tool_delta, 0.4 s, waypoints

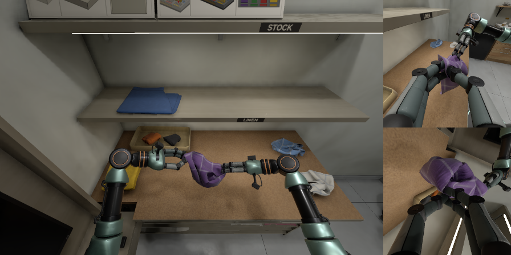R 144 557 346, -90 40 19, -44 -81 -39, 0, tips 0 -7 145, 12 4 146, -12 0 147. L -26 486 347, 92 31 23, 24 0 -97, 0, tips 0 4 146, 12 -3 147, -12 -2 146. Base. Head 0 42. Camera 1619, 0 67 74, 100 0 0

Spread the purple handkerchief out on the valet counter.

R503495496499498511542t500476500i500525500m500530499 L506500498t500474484i500523488m500520489 B500500500
